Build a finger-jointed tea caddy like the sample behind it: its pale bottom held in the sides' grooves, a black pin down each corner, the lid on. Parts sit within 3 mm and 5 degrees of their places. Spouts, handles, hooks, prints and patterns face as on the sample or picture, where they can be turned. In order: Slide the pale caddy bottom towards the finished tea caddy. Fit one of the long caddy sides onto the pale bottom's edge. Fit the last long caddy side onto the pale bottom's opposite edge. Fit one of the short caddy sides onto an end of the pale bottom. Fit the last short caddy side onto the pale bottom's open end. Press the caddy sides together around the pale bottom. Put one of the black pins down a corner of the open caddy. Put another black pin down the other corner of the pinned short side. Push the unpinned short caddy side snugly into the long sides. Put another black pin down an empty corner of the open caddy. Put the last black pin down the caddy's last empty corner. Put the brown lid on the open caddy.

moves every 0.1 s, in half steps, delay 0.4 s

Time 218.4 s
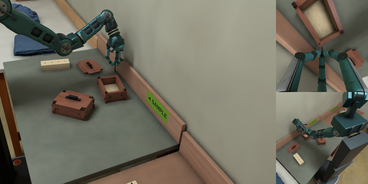C535 R483683582500600500423500564009t500487652i511506652m488507651e420648555

Ri493494495m510490493
Ri493494495m510490493
Ri493494495m510490493
Ri493494495m510490493
Ri493494496m510490494
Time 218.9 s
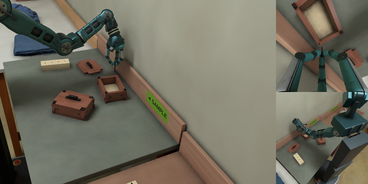C535 R482683582499600500423500564009t500487652i510506652m489507652e421648555

R501500498i493494496m510490493
R505502496499500497500i493494496m510490493
R507504493i493494496m510490493
R509506489498500496500i492494495m510490493
R511508490t500509495i492494495m510490493
